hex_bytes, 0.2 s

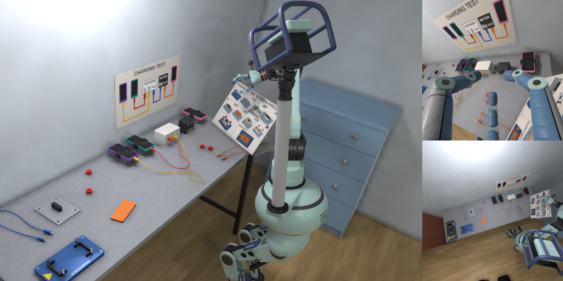R 216 733 1841, -88 46 8, 43 75 50, 44, tips 0 -30 147, 26 15 147, -26 15 147. Base. Camera 1072, 6 51 86, 99 -11 0

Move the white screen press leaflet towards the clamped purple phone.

89C9C05FA68187F78AB0B800800800800800800800800800800800800
